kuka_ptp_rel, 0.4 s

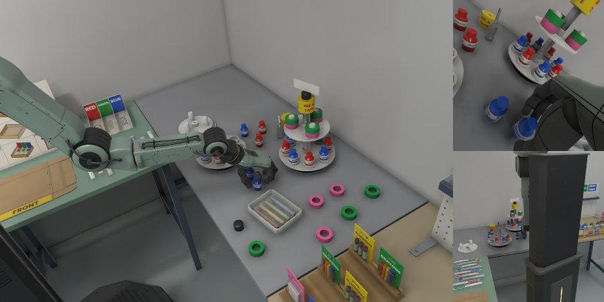R joints 33 22 64 9 -50 -15, 640 -316 37, 0 0 -100, 93 -37 0, 44, tips 19 24 148, 31 87 150, 8 88 150, -13 49 79. Torso joints 797. Base. Camera 42 -989 893, 46 63 -62, 73 -67 -14

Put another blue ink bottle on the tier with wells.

PTP_REL {A1 0.04, A2 -0.01, A3 -0.25, A4 0.07, A5 0.25, A6 -0.10}
GRIP(44.3)
